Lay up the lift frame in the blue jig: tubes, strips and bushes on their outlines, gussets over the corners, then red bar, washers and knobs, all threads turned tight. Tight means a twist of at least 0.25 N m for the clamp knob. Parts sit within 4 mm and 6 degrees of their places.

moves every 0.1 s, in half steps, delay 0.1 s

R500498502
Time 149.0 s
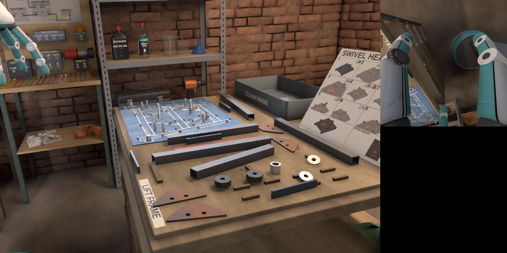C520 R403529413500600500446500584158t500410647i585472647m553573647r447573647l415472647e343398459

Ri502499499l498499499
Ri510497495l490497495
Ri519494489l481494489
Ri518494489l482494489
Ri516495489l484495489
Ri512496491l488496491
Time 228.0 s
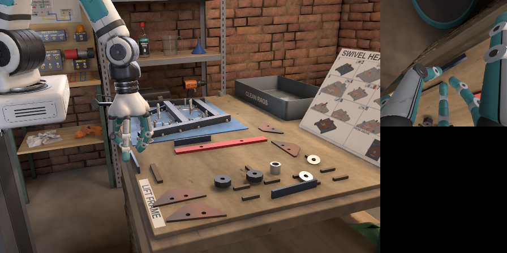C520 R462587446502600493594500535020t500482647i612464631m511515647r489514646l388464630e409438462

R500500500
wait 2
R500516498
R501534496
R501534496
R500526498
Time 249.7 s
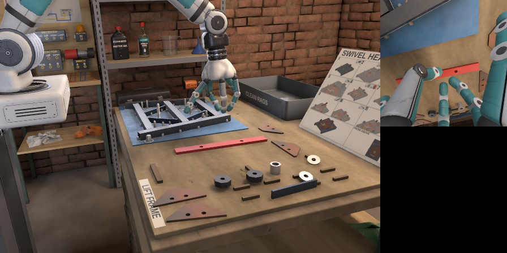C520 R528574483508599494563490423020t500482647i613464629m511515647r489515647l388463629e440454474

R537498403499512504500
R538498406500512502500
R538498406498510502500
R539498404497510504500
R537498403499510504500
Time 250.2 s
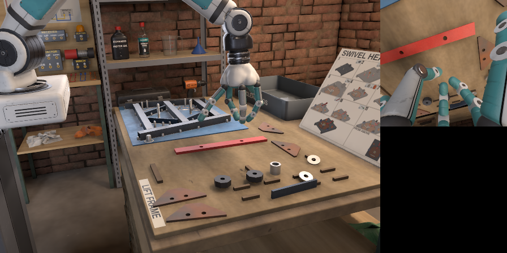C520 R537574459504600493556492417020t500482647i613464629m511515647r489515647l388463629e447459466

R536500405500512502500
R536500407498512502500
R538502409498510502500
R535506411498510502500
R535508415498510502500
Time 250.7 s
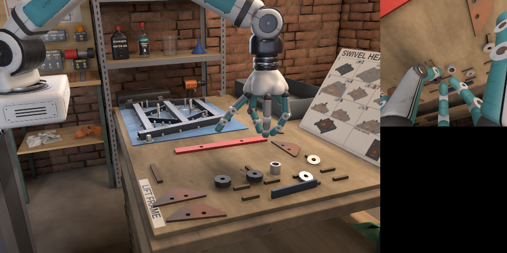C520 R549575431500600492546493412020t500482647i613464629m511515647r489515647l388463629e458475452

R534512419498508502500
R531518422498508502500
R528528428498508502500
R524536437498508502500
R514540458
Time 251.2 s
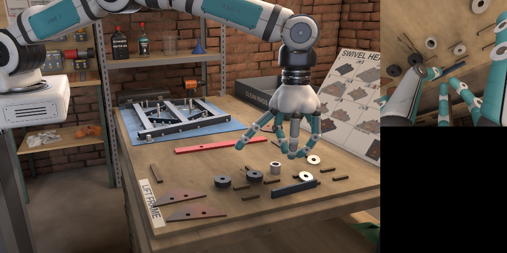C520 R558581409496600491539493408020t500482647i613464629m511515647r489515647l388463629e466498442

R506536479
R501520492
hold
R498496502500502500500
R498496502
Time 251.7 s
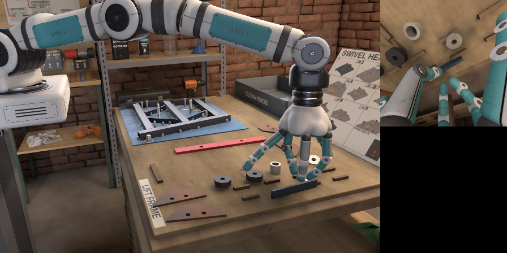C520 R560588404496599491538493408020t500482647i613464629m511515647r489515647l388463629e467504441

hold
R498500502
R500514502
R499528504
R499532504
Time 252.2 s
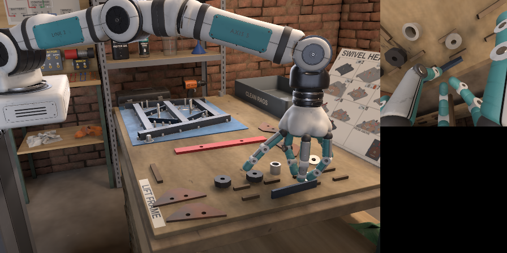C520 R561589404496599491537493407020t500482647i613464629m511515647r489515647l388463629e468506440

R498524502
R496514499
hold
hold
hold
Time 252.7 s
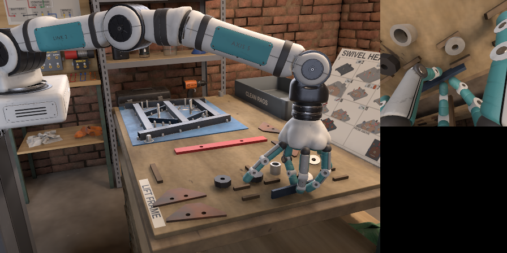C520 R561595404496599491537493407020t500482647i613464629m511515647r489515647l388463629e468510440

hold
R497496504
R497496506
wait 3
Rt500503500m498497500r502497500
Rt500505500m497496500r503495500
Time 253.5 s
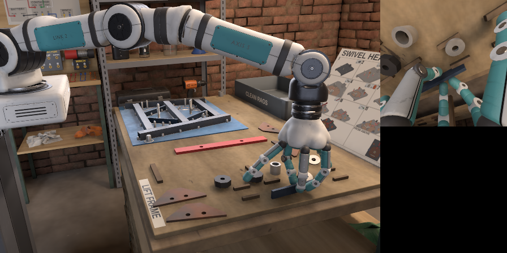C520 R561595405496599491537493407020t500482647i613464629m511515647r489515647l388463629e468509441

Rt500505500m497496500
Rt500505500m497496500r504495500
Rt500505500m497496500r504495499
Rt500505500m497496500r504495499
Rm496495500r504495501
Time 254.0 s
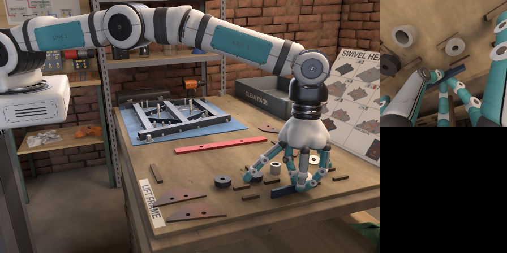C520 R561595405496599491537493407007t500489647i613464629m507510647r493509648l388463629e468509441

Rt500506496i499500501m496495496r505494496l500500501
Rt500517488i497501503m490486488r511485487l502501502
Rt500526479i495501504m484479480r516478478l505502505
R496488501t500528478i494502505m484479480r517477478l506502505
R496474501i494502505m484479481l506502505
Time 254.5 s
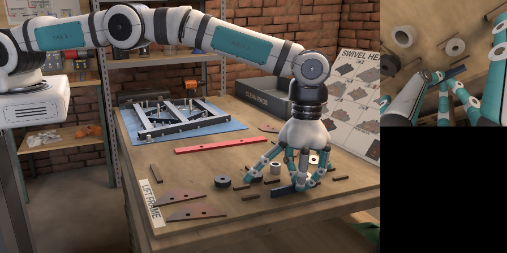C520 R561595405496599491537493407002t500492646i610464631m506508646r494507647l389464631e468509441

R495454505i494502505l506502505
R494436511500496500500i494502505l506502505
R487428528502490500500i494502504l506502504
R477436548502482500500i494502504l506502504
R471448566502474500500i493502504l507502504
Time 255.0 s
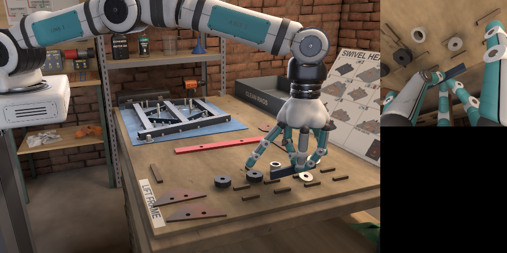C520 R559581409496600491542494409002t500492646i601467639m506508646r495507647l399467639e465492444

R467460579502468502500i493502504l507502504
R463472587502464502500i493502504l507502504
R460480590504462503500i493502503l506502503
R460486594504462503500l505502502
R459490596504462503500
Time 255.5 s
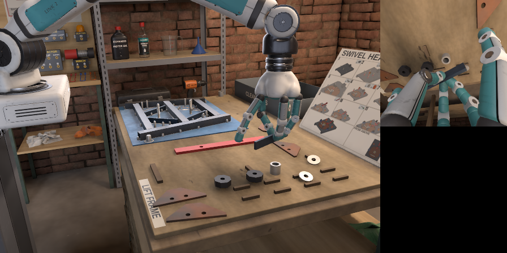C520 R550573429498600492567496425002t500492646i592470644m506508646r495507647l407470644e458475453

R457494598504460503500
R457496600504460503500
R458496602502460502500
R459496600502458500500
R457498600504458501500
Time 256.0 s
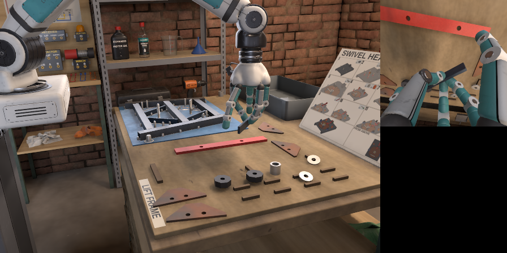C520 R538572460499600493592498460002t500492646i589471645m506508646r495507647l411471645e448460467

R457498600504460503500
R457498600502460502500
R459498600502458500500
R457498598504458501500
R457498598504460501500
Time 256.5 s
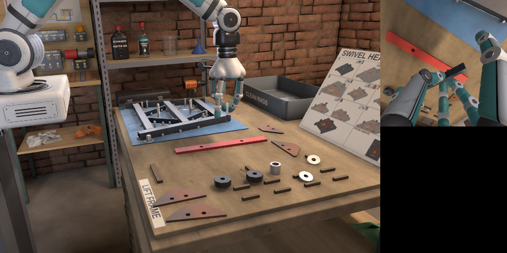C520 R528572485500600495600499495002t500492646i589471645m506508646r495507647l411471645e442455476

R459496598502460500500
R459498600502458500500r516476478
R459498600502458500500
R457498598502460500500
R457498598502460500500
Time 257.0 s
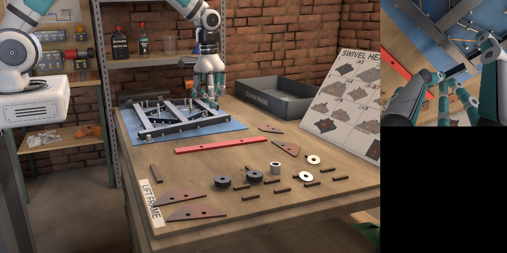C520 R515572516502600497592500538002t500492646i589471645m506508646r495507647l411471645e435452488

R457498598502458500500
R459498596502458500500
R459498596502460500500
R460502594502460500500
R460504592502460498500
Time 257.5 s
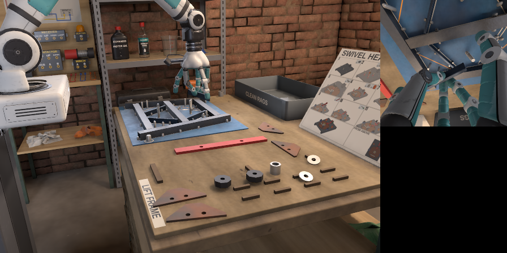C520 R503573544503600498570499571002t500492646i589471645m506508646r495507647l411471645e431454499

R461506588502462498500
R462512584500464500500
R467520579500468500500
R470532570502470498500
R476540550502478498500
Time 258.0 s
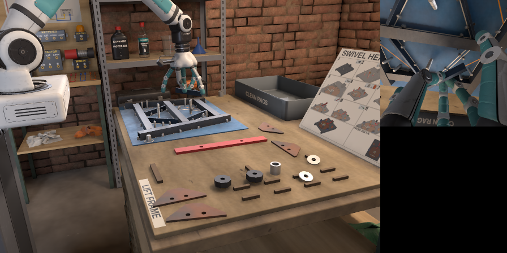C520 R494576566504600499545499589002t500492646i589471645m506508646r495507647l411471645e429458508

R487544524502488500500
R495534507
hold
R498498498
Rt500526480r517476477
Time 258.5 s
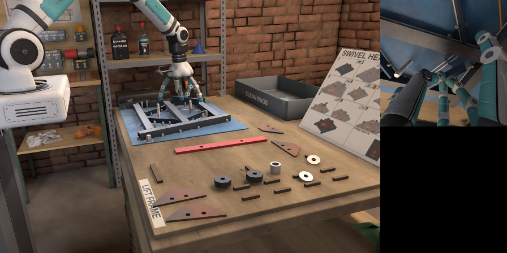C520 R491586574504600500534498594002t500492646i589471645m506508646r495507647l411471645e431463514

hold
hold
hold
R501498494
hold
hold
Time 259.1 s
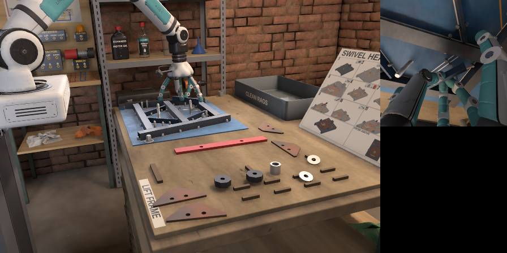C520 R491586573504600501534498594002t500492646i589471645m506508646r495507647l411471645e431463514

hold
Ri513496492m485480482l487496492
Ri516495491l485495491
Ri516495490l484495490
Ri514496490l486495490
Rl491497492
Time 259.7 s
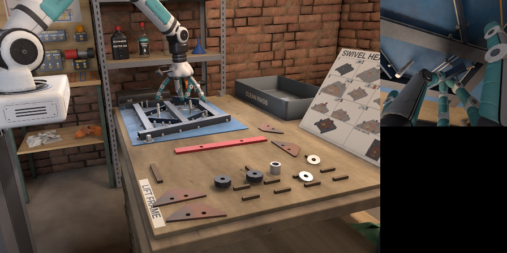C520 R491586573504600501534498594002t500492646i604466636m506508646r495507647l396466636e431463514

Ri506498495
hold
hold
hold
R499504496500498498500
R497512493500494498500
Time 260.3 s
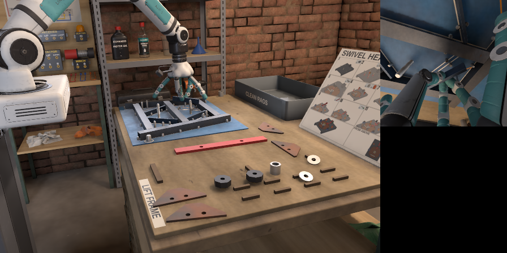C520 R491586573504600501534498594002t500492646i612464630m506508646r495507647l390465631e431463514

R497514493498494498500
R499510496498494498500
R496506497499494496500
R496504497499494496500
R498506498499494496500
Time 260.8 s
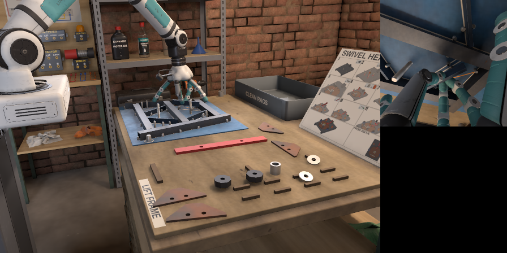C520 R491590573507600500529498596002t500492646i612464630m506508646r495507647l390465631e431464515

R499510496501494496500
R499514496500496498500
R498516498
R498510498
hold
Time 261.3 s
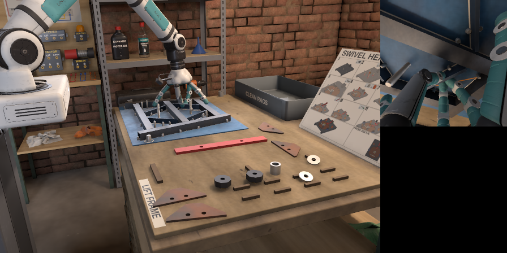C520 R491594573508600500525498597002t500492646i612464630m506508646r495507647l390465631e432465516

hold
R498498498
Rt500520486m488484487r513481484l498499499
Rt500507496m497494496r504493495l499500500
Rt500499500m501500500r499500500l501500501
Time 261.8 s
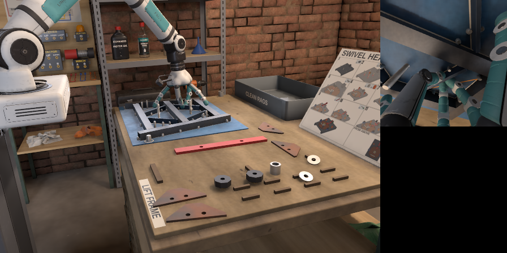C520 R491594573508600500525498597002t500492646i612464630m506508646r495507647l390464630e432466516

Rm502501500r499500500l502501501
R498494498t500500499r499500499
R498480498t500500499m501500499r499500499
R498460498t500498499m501502499r498502499
R498444498t500493499m503505499r495506499l498499499
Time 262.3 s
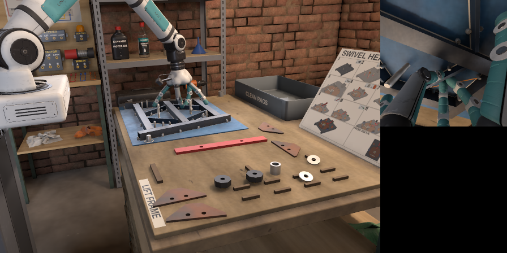C520 R491593573508600500525498597008t500489646i612464630m508510647r493509647l391465631e431465516

R498438498t500490501m505508500r494509500l499499500
R498444498t500488501i501500500m506510501r494510500l500500501
R498456498t500488501m506510501r494509501l499500500
R500476498t500492500l498499499
Rt500496500l498499498
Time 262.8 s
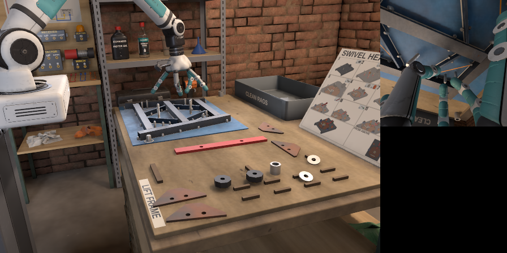C520 R491578572509600500525498597031t500476646i613463629m514519646r486519646l390464631e427459511

Rm501501500r499502500
hold
Rl497499497
Rl496499496 B500505500
Rl496499496 B500513500
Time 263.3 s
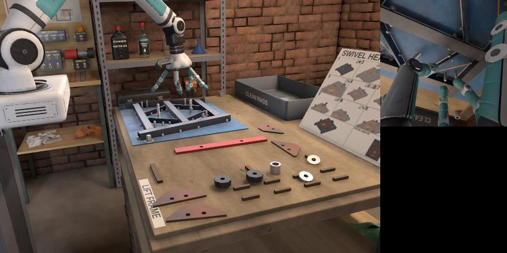C520 R491578573508600500525498597040t500472646i613464629m516523647r484523647l390464632e427458512

Rl496499496 B500521500
B500530500
Rl496499496 B500538499
B500544499
B499549500
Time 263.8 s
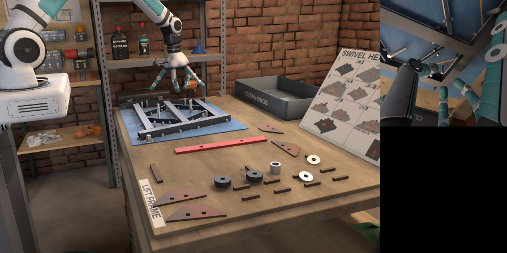C520 R487578585508600500525498597040t500472646i613464629m516523647r483523647l389464631e423459524

B499554500
B500557499
B500559499
B500560499
B500559500
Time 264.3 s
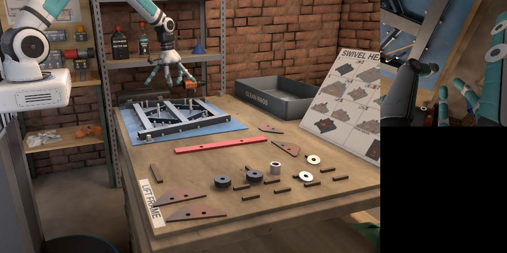C520 R477578617508600500526498597040t500472646i613464629m516523647r483523647l389464631e412459559

B500557500
B499554499
B499550499
B500545500
B500538500
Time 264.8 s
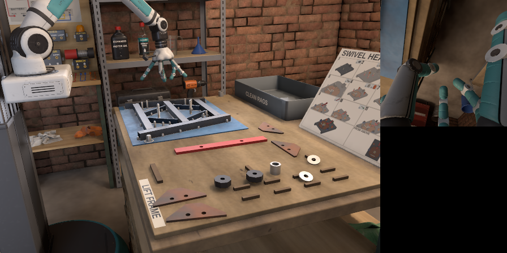C520 R468578645509600500526498597040t500472646i613464629m516523647r483523647l389464631e402458586

B500530500
B500522500
B500514500
hold
hold
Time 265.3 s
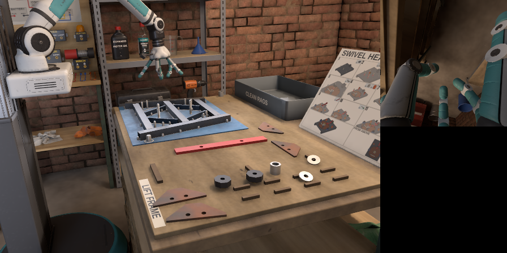C520 R464578658508600500526498597040t500472646i613464629m516523647r483523647l389464631e399458596

hold
hold
hold
hold
hold
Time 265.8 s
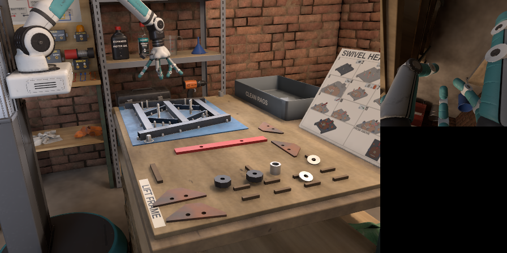C520 R464578657508600500526498597040t500472646i613464629m516523647r483523647l389464631e399459596

hold
R514488490498486500500
R532480484496470499500
R551482477494456499500
R564488472494446499500
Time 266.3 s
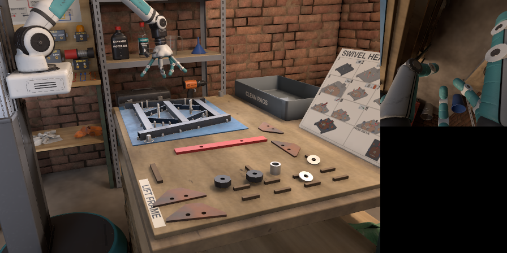C520 R471575655509600499505501600040t500472646i613464629m516522647r483523647l389464631e402459595

R573492467492438499500
R576494466492434499500
R576496466490434498500
R576498466490434498500
R578498466490432500500
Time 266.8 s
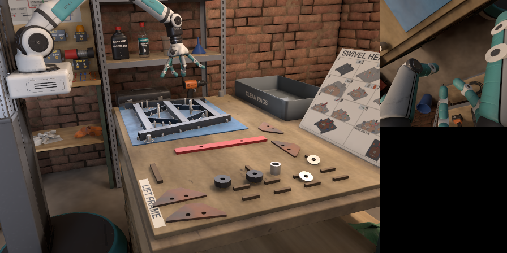C520 R490574647511599497452508587040t500472646i613464629m516522647r483523647l389464631e409465593

R578496464490432500500
R578498464490432500500
R576498466490432500500
R576498466488432500500
R576498466488432500500
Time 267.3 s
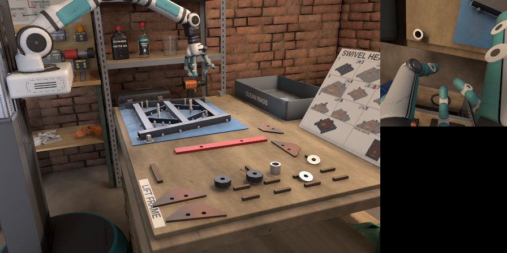C520 R514574637513599494406514532040t500472646i613464629m516522647r483523647l389464631e423478591

R576504466490434500500
R571514467490438500500
R565530470490444500500
R555542476492450500500
R536546484494468501500
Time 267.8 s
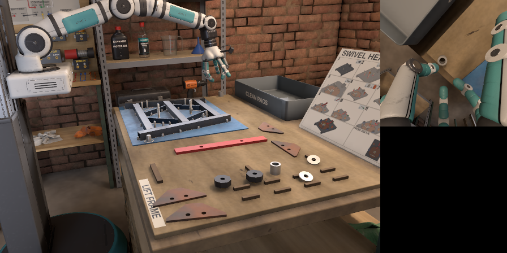C520 R532579629515599492403513480040t500472646i613464629m516522647r484523647l389464631e432494590

R514542490498486500500
R503524494
hold
R498496498500500500500
hold
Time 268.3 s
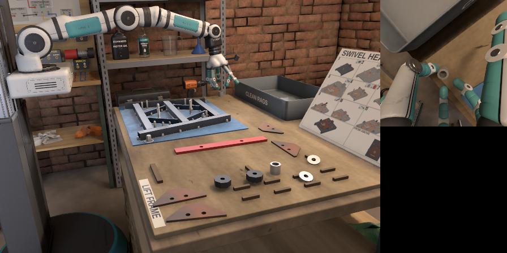C520 R536587628515598492406512469040t500472646i613464629m516522647r483523647l389464631e435506590

hold
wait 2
R496498497
R494498497
hold
hold
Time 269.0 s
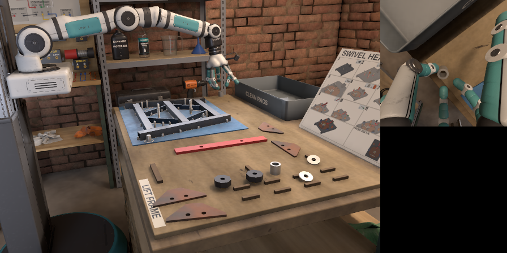C520 R535587628515599492406512469040t500472646i613464629m516522647r483523647l389464631e435505590

hold
R498516498
R498532498
R498536498
R498526498
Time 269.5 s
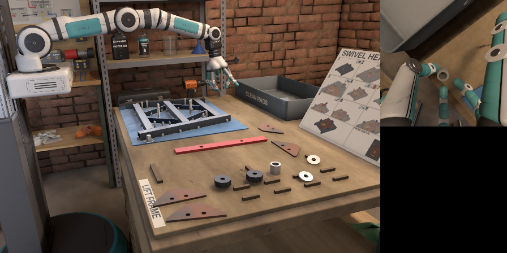C520 R535592628515599492406512469040t500472646i613464629m516522647r483523647l389464631e436509590

R498514498
hold
hold
R496496497
hold
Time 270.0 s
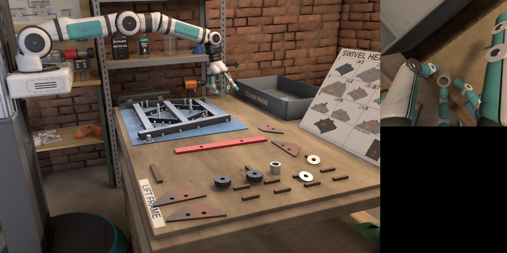C520 R536595628515599492406512469040t500472646i613464629m516522647r483523647l389464631e436510590

hold
Rt500501500m499499500r501498500l498499498
Rt500505500m497496500r503495500
Rt500508500m495493500r505493500
Rt500510500m494491500r507491500
Rt500505500m498497500r501499499
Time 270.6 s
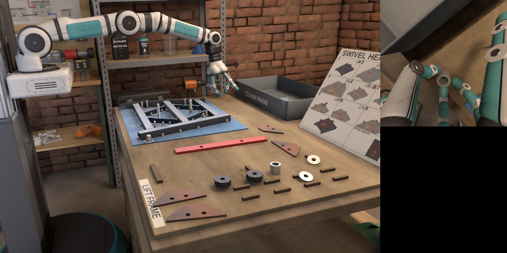C520 R535594628515599492406512469029t500478647i613464629m513518647r487518647l389464631e436510590

Rt500508496i499500501m495493496r505493496l500500499
Rt500518489i496501503m490487490r510486490l502501502
Rt500526481i494502505m485479483r516478484l505501504
R498494498t500526482i494502505r516479484l505502504
R498482498i494502505r515479484l506502505
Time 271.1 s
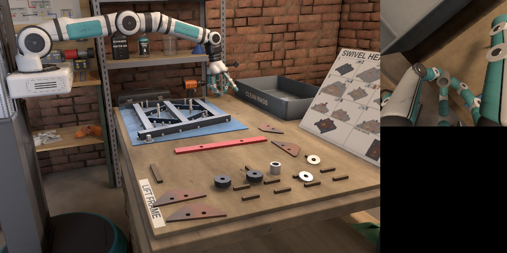C520 R536594628515599492406512469019t500483645i607465634m510515645r490515646l394466635e436510590

R495468495i494502505l506502505
R478454490500502498500i494502505m485480484l506502504
R456448484502506500500i494502504l503501502
R437456478502508500500l502500501
R426472472502510502500l504501502
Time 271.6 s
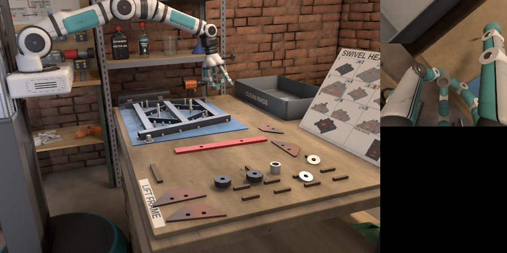C520 R529585626515599492405513472019t500483645i599468640m510515645r490515646l401468640e433495589

R418480470502512502500i496501502
R413486467502512502500i495501503l504501502
R407488466502514502500l504501502
R403492465501514504500i496501502l504501502
R401494465501514504500
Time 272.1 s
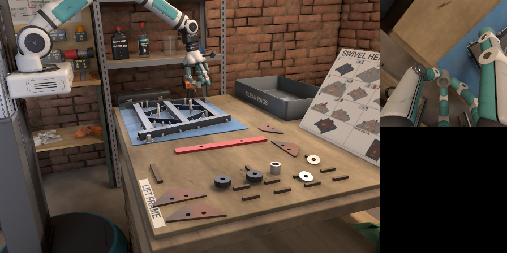C520 R503580617513599492402512485019t500483645i593469644m510515645r490515646l407469643e417465582

R401496465502514502500l503501501
R399498462502514502500i498501500l503501501
R399498462501514504500
R399498462501516504500i498501501
R399498462501516504500
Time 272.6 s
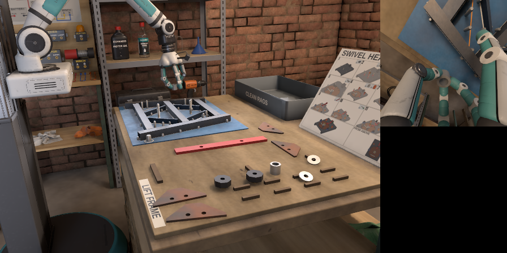C520 R478580608510599492401510498019t500483645i590471644m510515645r490515646l411471645e405453577

R401498465501514504500
R403500465502514502500
R407502466502514502500
R409502466502512502500
R413502467499512504500
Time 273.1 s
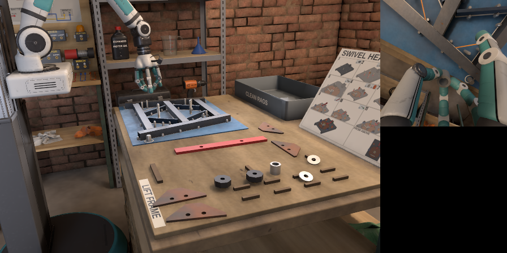C520 R451581599508599493401508512019t500483645i589471645m510515645r490515646l411471645e389442571

R416506470499512504500
R432510475502510502500
R449512480502508502500
R472508488
R489502494
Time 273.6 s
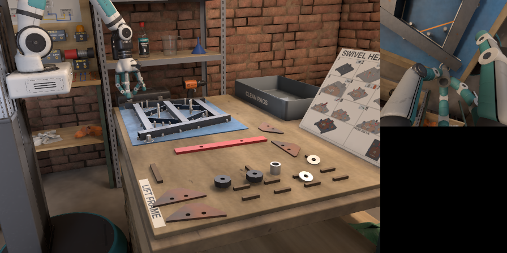C520 R432583592505600493402506521019t500483645i589471645m510515645r490515646l411471645e379438566

hold
R500498498
Rm486479484r514478484
hold
R500498498
R502500498
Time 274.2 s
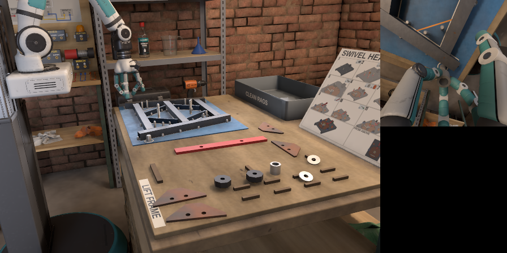C520 R432584592505600493402506521019t500483645i589471645m510515645r490514646l411471645e379438566

hold
hold
hold
R498510498
R500520498
